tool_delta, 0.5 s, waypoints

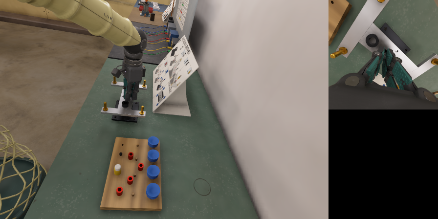R -70 434 603, -1 100 1, -48 -1 88, 8. Camera 1390, 11 62 77, 99 -17 0

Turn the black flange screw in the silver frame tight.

R503490500500499582492
